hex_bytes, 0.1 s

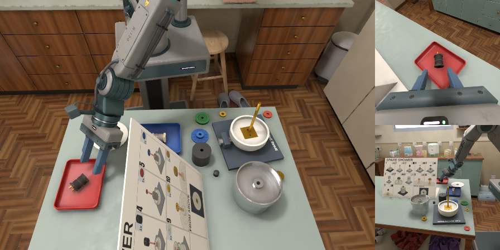R -247 574 306, -36 74 -56, -74 14 66, 49. Base. Camera 627, 1 80 61, 100 -1 0

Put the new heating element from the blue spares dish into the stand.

78D81276F79180D8598ED800800800
